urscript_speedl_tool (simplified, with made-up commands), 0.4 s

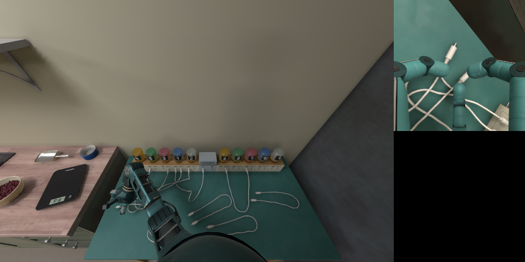R -393 742 267, -56 83 4, -23 -21 95, 27, tips 0 -24 137, 18 10 137, -18 11 137. Base. Head 17 43. Camera 801, 0 68 73, 100 0 0

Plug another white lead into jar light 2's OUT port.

speedl(in_tool([-0.042, 0.036, 0.002, -0.09, 0.00, -0.06]), a=5)
rq_move(234)
set_thumb([0.000, 0.014, -0.007])
set_index([-0.020, -0.009, -0.013])
set_middle([0.020, -0.012, -0.013])
set_base([0.000, 0.000, 0.000])
set_head([0.00, 0.00])
